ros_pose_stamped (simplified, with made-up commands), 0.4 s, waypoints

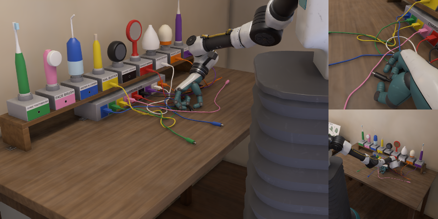R 333 -477 -3, -24 47 -85, 89 45 0, 13, tips 18 27 106, 18 67 108, 7 44 74, -10 40 66, -22 39 60. Base. Camera 202 827 533, 16 -91 -38, -99 -16 -1
pose: {position: {x: 0.3333, y: -0.4767, z: -0.0034}, orientation: {x: -0.505, y: -0.820, z: -0.143, w: 0.231}}
gripper: {position: 0.0127}
thumb: {thumb_x: 0.0181, thumb_y: 0.0275, thumb_z: 0.1064}
index: {index_x: 0.0178, index_y: 0.0667, index_z: 0.1076}
middle: {middle_x: 0.0066, middle_y: 0.0436, middle_z: 0.0744}
ring: {ring_x: -0.0099, ring_y: 0.0399, ring_z: 0.0662}
little: {little_x: -0.0216, little_y: 0.0391, little_z: 0.0601}
base: {forward: 0.0000, left: 0.0000, turn_left: 0.000}

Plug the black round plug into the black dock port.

pose: {position: {x: 0.3335, y: -0.4765, z: -0.0048}, orientation: {x: -0.505, y: -0.819, z: -0.142, w: 0.231}}
gripper: {position: 0.0053}
thumb: {thumb_x: 0.0171, thumb_y: 0.0325, thumb_z: 0.1064}
index: {index_x: 0.0177, index_y: 0.0617, index_z: 0.1075}
middle: {middle_x: 0.0066, middle_y: 0.0431, middle_z: 0.0741}
ring: {ring_x: -0.0099, ring_y: 0.0400, ring_z: 0.0660}
little: {little_x: -0.0211, little_y: 0.0391, little_z: 0.0591}
base: {forward: -0.0001, left: 0.0002, turn_left: 0.000}
